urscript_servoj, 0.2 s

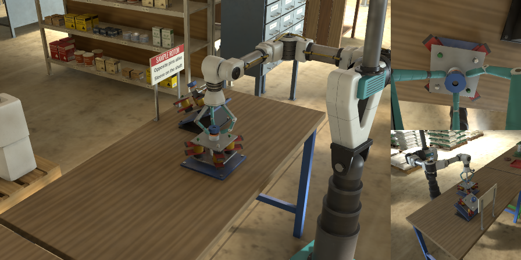R joints 94 -6 -91 92 91 -89 -166, 466 235 125, 0 -1 -100, -11 -99 1, 50, tips 0 -31 171, 28 16 172, -27 16 172. Torso joints 332. Base. Camera -650 1309 988, 66 -58 -48, -66 -75 -1
servoj([1.6376, -0.1128, -1.5915, 1.5977, 1.5869, -1.5605, -2.8954])
rq_move(181)
set_thumb([0.000, -0.031, 0.171])
set_index([0.028, 0.016, 0.172])
set_middle([-0.027, 0.016, 0.172])
set_torso([0.332])
set_base([0.000, 0.000, 0.0000])

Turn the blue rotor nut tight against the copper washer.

servoj([1.6377, -0.1121, -1.5909, 1.5994, 1.5870, -1.5607, -2.8930])
rq_move(189)
set_thumb([0.000, -0.028, 0.168])
set_index([0.025, 0.014, 0.168])
set_middle([-0.024, 0.014, 0.168])
set_base([0.000, 0.000, -0.0003])
